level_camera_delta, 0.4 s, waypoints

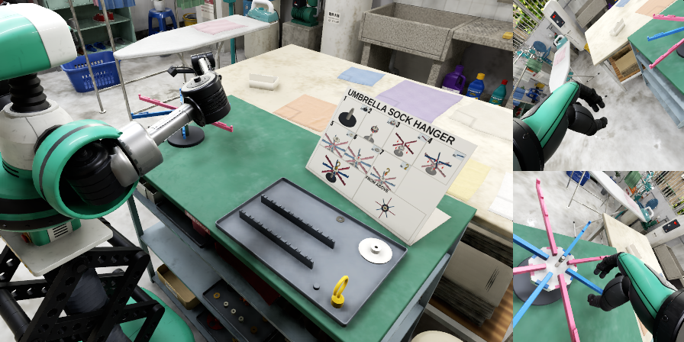R -188 590 1187, 6 100 1, -18 0 98, 42, tips 14 18 125, 24 75 125, 6 75 125, -10 40 66, -21 40 59. L -699 446 1312, 0 100 1, -63 0 -77, 18, tips 15 -30 125, 24 -63 125, 6 -63 125, -10 -40 66, -21 -39 60. Base. Camera 1578, 0 61 80, 100 0 0

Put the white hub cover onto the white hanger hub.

R534440458500509501499t500500500i500501500m500500500r500500500l500499500 L500500500500500500499t500500500m500500500r500500500l500500500 B500500500
